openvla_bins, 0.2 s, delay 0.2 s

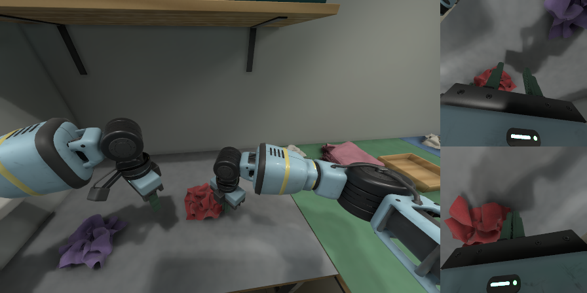R 22 217 518, 0 82 57, 69 41 -59, 2. L -195 156 416, 0 82 57, -78 -36 51, 42. Base. Head -6 34. Camera 503, 0 -82 -57

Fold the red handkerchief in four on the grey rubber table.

131 126 127 127 133 133 0 133 129 131 128 152 146 90 128 128 128 128 128
